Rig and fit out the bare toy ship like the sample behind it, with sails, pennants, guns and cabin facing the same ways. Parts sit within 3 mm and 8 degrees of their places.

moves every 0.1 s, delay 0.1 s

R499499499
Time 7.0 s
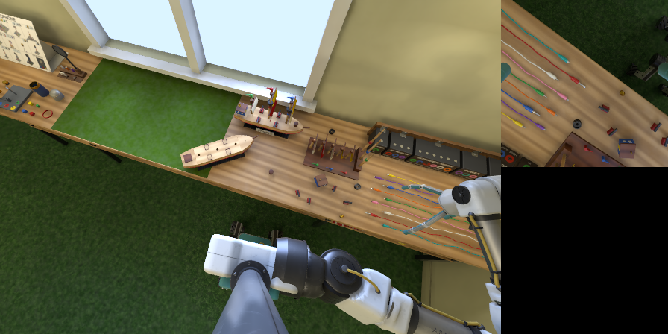C568 R652708287500600500402500521175t500404700i583548700m417548700e634641196

R499503500500498500500t500506500i495497500m505497500
R500509502500495500500t500512500i490494500m510494500
R501524504500489500500t500512500i490494500m510494500
R503542507500482500500t500511500i491495500m509495500
R505560510500475500500t500511500i490495500m510495500
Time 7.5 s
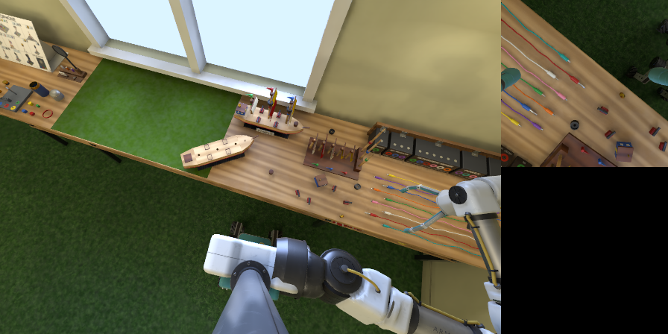C568 R653711287500600500401500516157t500415700i574542700m426542700e634641197

R507571511500471500500t500511500i490495500m510495500
R507576511500470500500t500511500i491495500m509495500
R506575510500472499500t500511500i491494500m509494500
R504564508501477499500t500511500i491494500m509494500
R502548505501484499500t500511500i490494500m510494500
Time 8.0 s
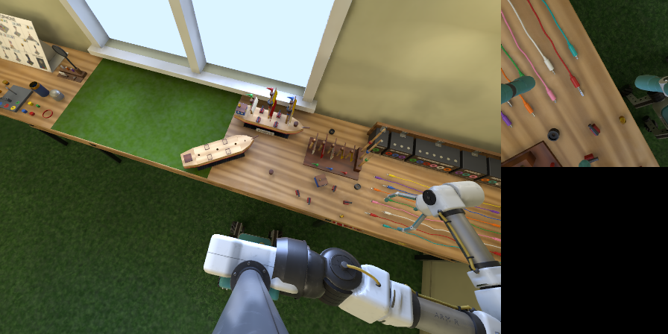C568 R656741292499600499403499476121t500434700i558534700m442534700e637643204

R501530502501491499500t500511500i490494500m510494500
R499515501t500511500i490494500m510494500
R499505500t500511500i490494500m510494500
Rt500506499
R499499499500500500500t500519497i476487496m524487496
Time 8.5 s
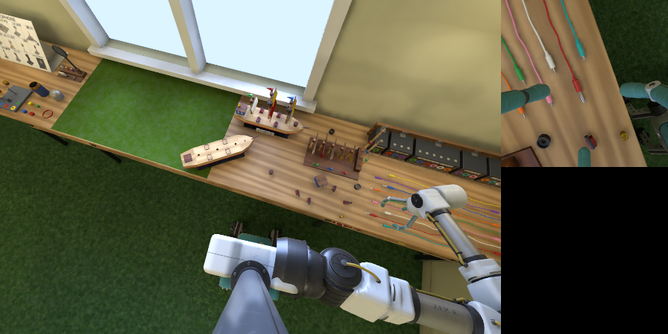C568 R656752293500600500406500465085t500452700i543524700m457524700e639645209

Rt500501500i498499500m502499500
hold
hold
hold
R498498499 B500501501
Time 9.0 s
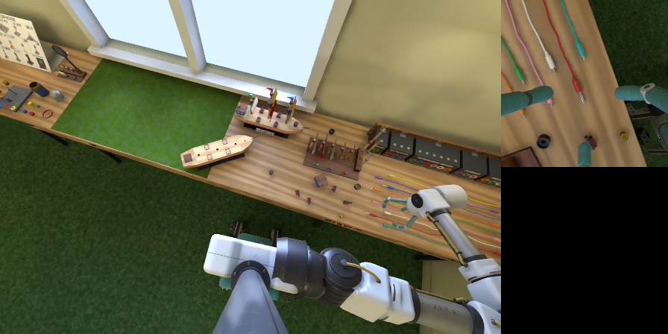C568 R657752293500600500406500465078t500454700i539523700m461523700e639645209

B499505510
B496511524
B493519541
B491526554
B490531565
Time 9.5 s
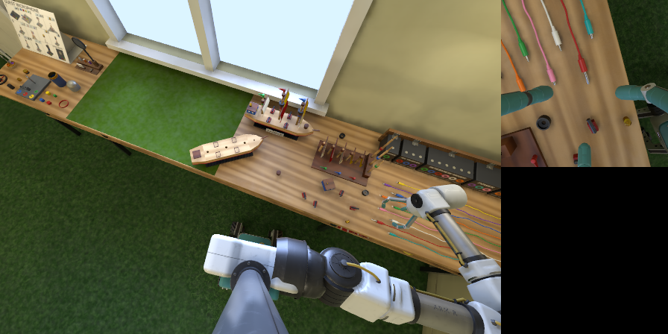C568 R654752294500600500406500465079t500454700i539523700m461523700e636645209

B488534571
B488534572
B488532569
B490528562
R502501498 B492522551
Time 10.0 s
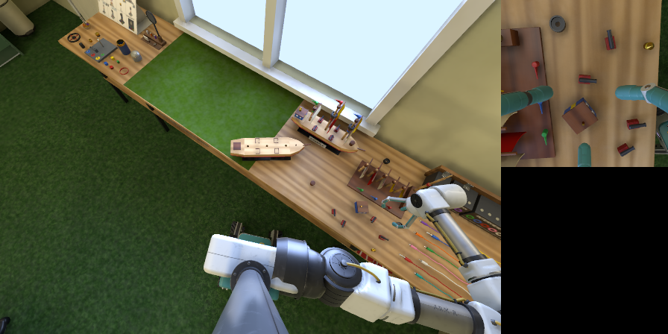C568 R656751293500600500406500465079t500454700i539523700m461523700e640645205

B494516537
B497509521
hold
hold
hold
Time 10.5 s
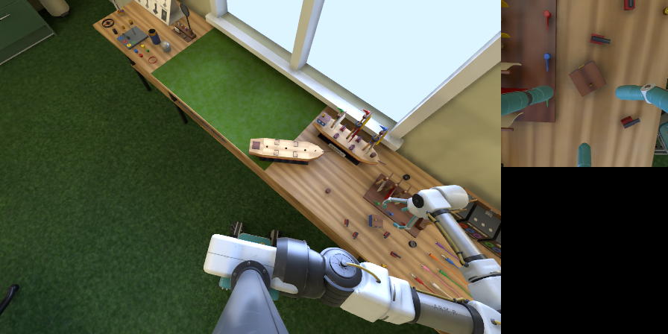C568 R659752292500600500406500465079t500454700i539523700m461523700e641646208

hold
hold
hold
R497504499 B500500500
R498513498
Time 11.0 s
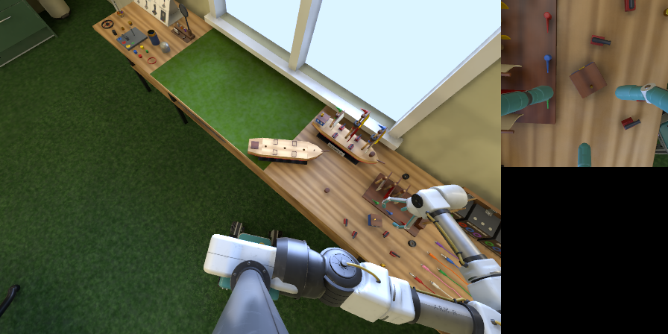C568 R656752293500600500406500465079t500454700i539523700m461523700e639645209

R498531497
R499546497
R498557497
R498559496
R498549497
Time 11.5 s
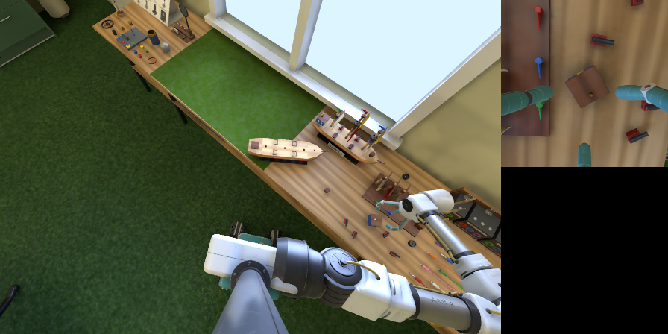C568 R657767292500600499406500465079t500454700i539523700m461523700e641648213

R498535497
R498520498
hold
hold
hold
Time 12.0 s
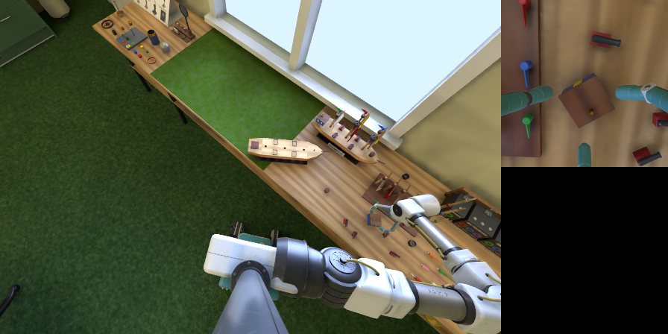C568 R656779291500600500406500465079t500454700i539523700m461523700e642652218

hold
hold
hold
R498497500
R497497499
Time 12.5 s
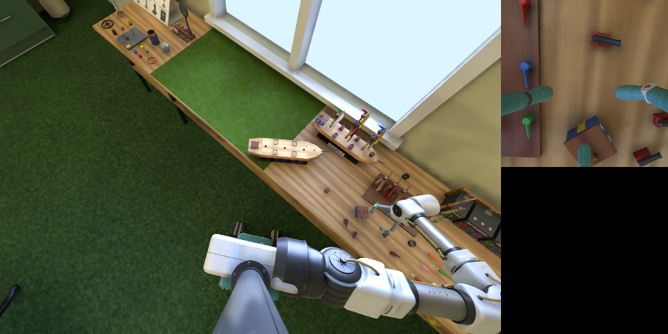C568 R656779291500600500406500465079t500454700i539523700m461523700e642652218

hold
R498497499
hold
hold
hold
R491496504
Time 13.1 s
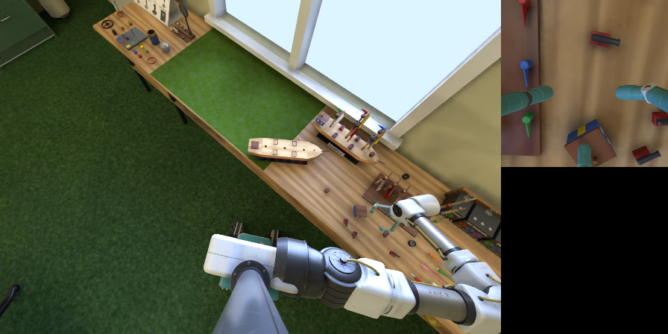C568 R656779292500600500406500465079t500454700i539523700m461523700e642652217

R482494511500499500500
R465493523500498500500
R454495531
R455501530500498500500
R466507523
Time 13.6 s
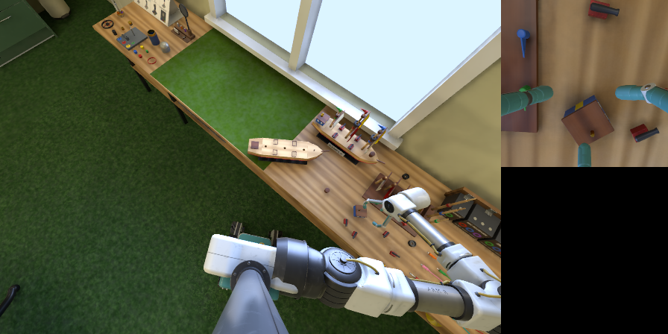C568 R646777299500600500407500464079t500454700i539523700m461523700e642654220

R480508512
hold
hold
hold
hold
R499507499
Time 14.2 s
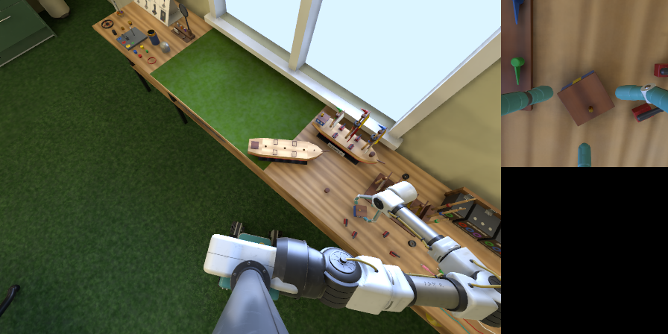C568 R639780303500600500407500463079t500454700i539523700m461523700e643658225

R499515499
R499525499
R499530499
R499530500
R499526499
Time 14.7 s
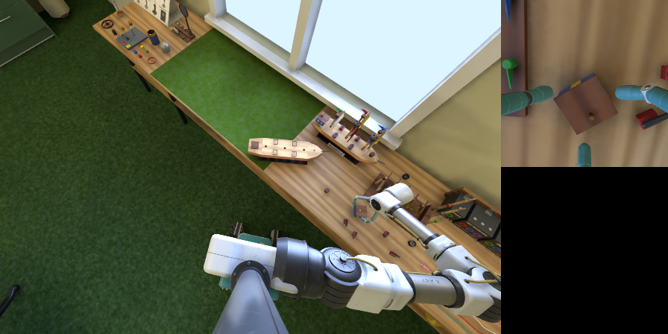C568 R639786303500600499407500463079t500454700i539523700m461523700e643661228

R498517499
R499509499
hold
hold
hold
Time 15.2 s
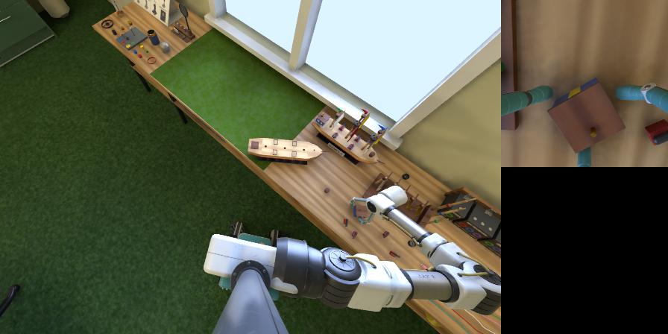C568 R639794303500600500407500463079t500454700i539523700m461523700e643665230

hold
Rt500506500i495497500m505497500
Rt500511500i491495500m509495500
Rt500504499i495497499m505497499
Rt500501500i499499500m501499500
Rt500503500i498499500m502499500
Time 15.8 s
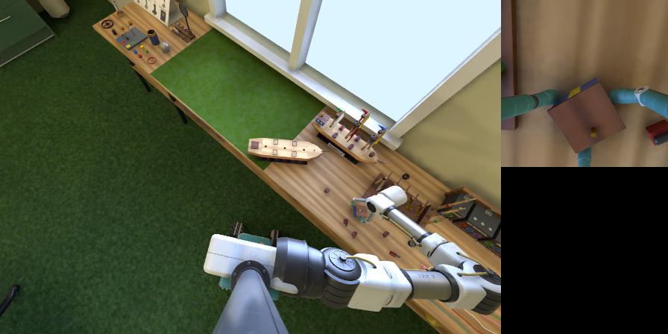C568 R639794303500600500407500463063t500461699i533519699m467519699e643665230

Rt500506499i494497499m506497499
Rt500501500i498499500m502499500
Rt500501500i498499500m502499500
Rt500506499i495497499m506496499
Rt500506499i494496499
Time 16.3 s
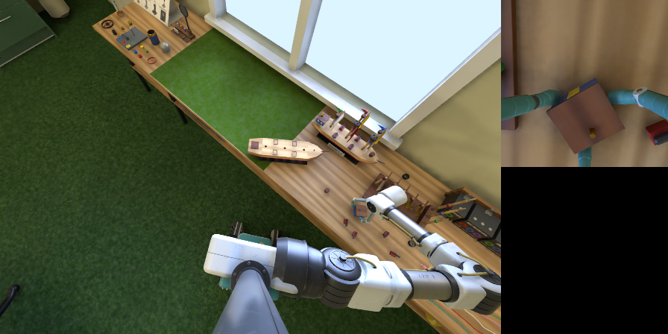C568 R639794303500600500407500463059t500464699i531518699m469518699e643665230

Rt500506500i493496499m507495499
Rt500505500
Ri495498499
Rt500504499i498499499m505496499
Rt500503499i499500500m503497499
Rt500502499i499500500m502497499
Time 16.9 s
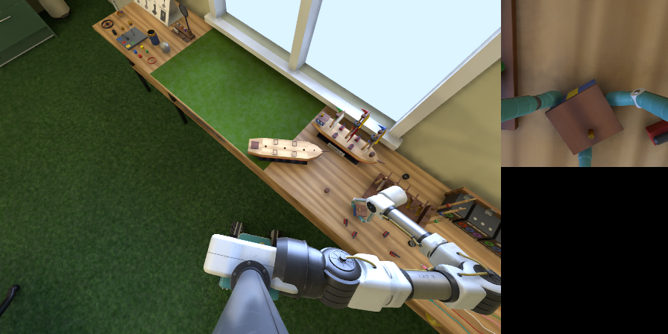C568 R639794303500600500407500463056t500466699i528517699m470518699e643665230

R498497499t500501500i501500500m501498499
R496491501
R491482504t500503500i498498500m505496499
R476474515t500505499i495497499m507495499
R459470525501499500500i494497499
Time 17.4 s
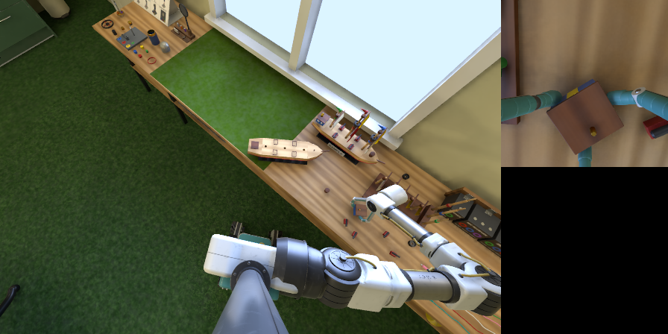C568 R638792303500600500407500463057t500465699i529517699m470518699e643664230

R444470535t500505499i495498499m505495499e500508521
R436472540t500504500i497499500m504496500e499513530
R432476543501500501500t500503500i499499500m503497500e498516537
R430479544t500502500m502497500
R429482544501499501500i501500500m502498500
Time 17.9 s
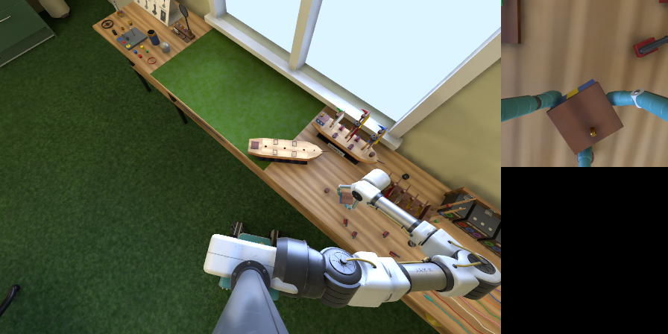C568 R616781318499600501407500462056t500465699i528517699m470518700e643667238

R430483544501499501500t500501500
R429484544
R429484544501500501500m502498499
R429485544501500501500
R429486544e475519560
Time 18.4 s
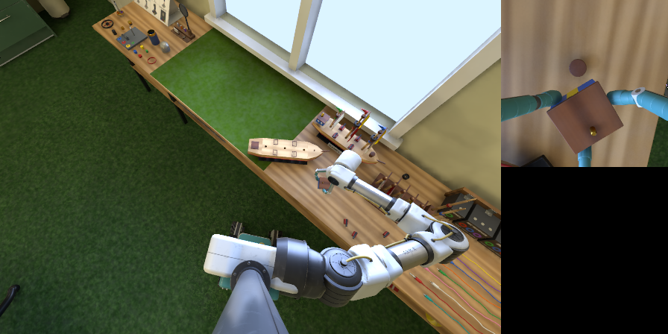C568 R588774336498600502408499462057t500465700i529517699m469518700e638677258

R429487544502499501500m501499500e470517561
R429487544e466514561
R429487544
R429487544502500501500
R428488544
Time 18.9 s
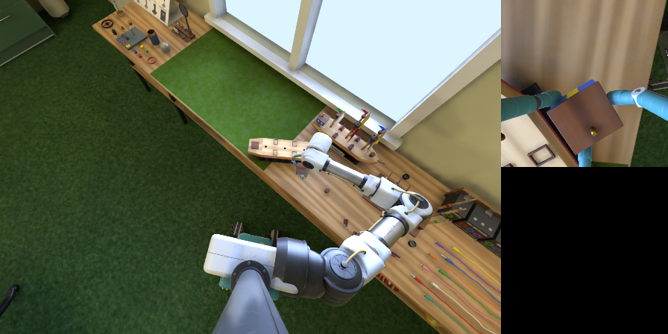C568 R563770352497600503408499461058t500465700i529517699m469519700e626684283

R428489544
R428490544
R429491545502499501500
R429492544t500501500
R429495544e437498543
